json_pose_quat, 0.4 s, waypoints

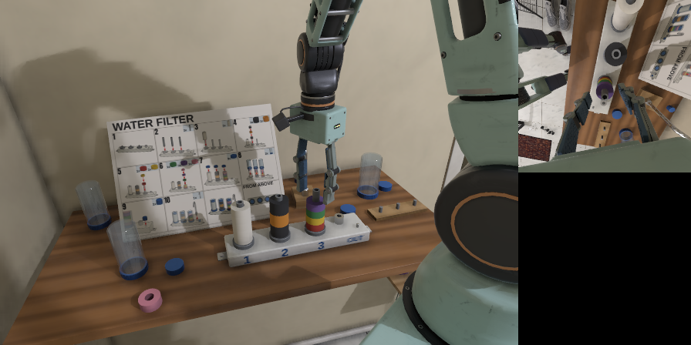R 374 -147 1006, 0 0 -100, 100 -3 0, 62. Base. Camera 0 336 1367, 67 -58 -47, -68 -74 -5
{"arm": {"position": [0.374, -0.147, 1.006], "rotation": [0.001, 0.718, 0.696, -0.001], "gripper": 0.062}, "base": [0.000, 0.000, 0.000]}

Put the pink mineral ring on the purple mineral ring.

{"arm": {"position": [0.396, -0.070, 1.046], "rotation": [0.000, 0.718, 0.696, -0.002]}}
